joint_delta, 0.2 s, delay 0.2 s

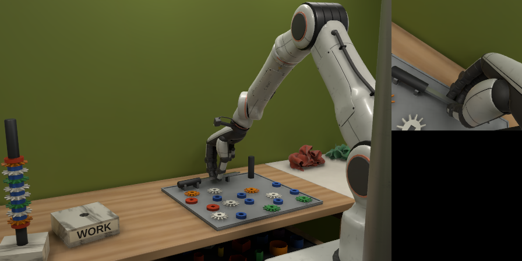R joints 9 36 91 28 24 -45, 773 -45 40, -1 9 -100, 100 5 0, 4, tips 22 54 176, 34 78 178, 9 79 178, -14 57 86, -30 57 78. Torso joints 460. Base. Camera -384 588 448, 89 -42 -19, -43 -90 -1

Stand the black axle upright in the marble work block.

R499474491445534540496t503525491i497486494m499487494r499502495l499502495 B500500500
